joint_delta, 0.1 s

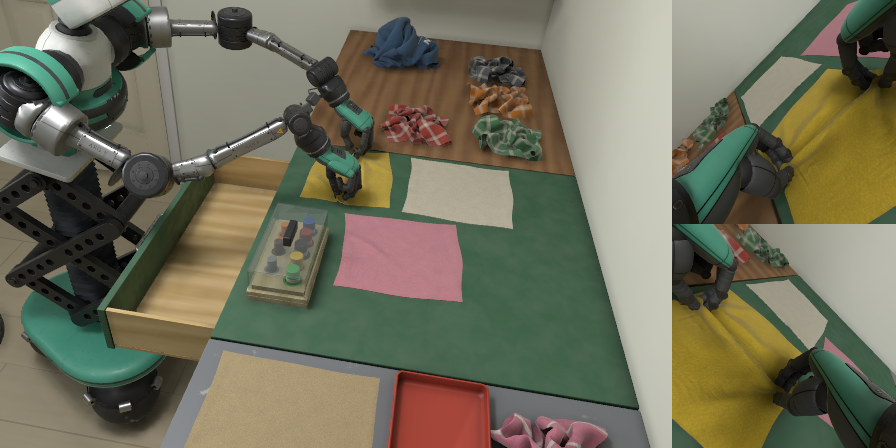R joints 73 7 -35 63 26 -77 16, 717 -66 856, -1 0 -100, 98 22 -1, 5, tips 16 39 126, 24 61 126, 7 58 126, -10 40 66, -22 39 60. L joints 101 29 -92 66 71 -54 33, 722 126 855, 1 0 -100, -98 20 -1, 0, tips 17 -42 122, 25 -54 125, 6 -52 124, -10 -43 56, -22 -42 51. Torso joints 168. Base. Camera 877 -1214 1643, -11 79 -60, 98 18 5

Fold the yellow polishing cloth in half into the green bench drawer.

R500499500495500501499495t500513495i499494499m499492497r500500499l501500499 L499498500497501500498500t502479491i496514494m499510495r500500500l501500500 B500500500
